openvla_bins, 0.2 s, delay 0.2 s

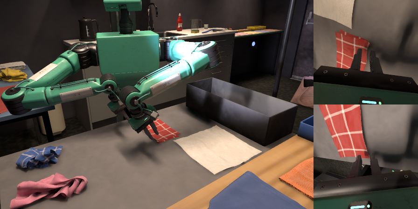R -128 57 1126, 39 71 59, -73 62 -27, 20. L -15 124 967, 38 72 58, -74 61 -27, 20. Base. Camera 534, -2 -92 -40

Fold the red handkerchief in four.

120 123 117 124 126 134 47 125 120 123 122 126 137 46 128 128 128
